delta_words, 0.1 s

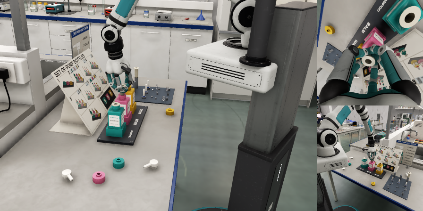R -140 471 1182, 14 98 10, -92 9 37, 11, tips 0 -14 145, 8 -12 143, 13 -4 140, 10 10 138, -16 1 145. Base. Camera 633, 2 42 91, 100 -4 0

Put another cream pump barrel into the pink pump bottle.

R left 1 down 4 cw 9 open 7t500524482i471519473m475487479r502474481l540497469 B500500500
